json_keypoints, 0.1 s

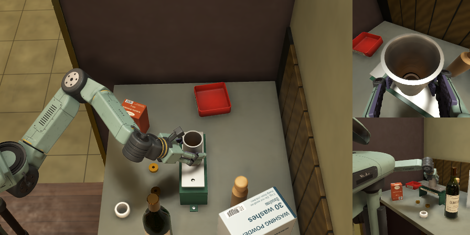R 752 -261 164, 75 -6 -66, -8 -100 0, 62. Base. Camera 300 -946 1442, 30 52 -80, 84 -55 -4
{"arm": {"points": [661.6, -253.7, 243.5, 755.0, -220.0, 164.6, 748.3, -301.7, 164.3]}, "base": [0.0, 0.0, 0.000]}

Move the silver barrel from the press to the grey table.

{"arm": {"points": [672.8, -254.9, 275.0, 766.2, -225.9, 196.5, 760.3, -298.4, 196.4]}, "base": [0.0, 0.2, 0.000]}
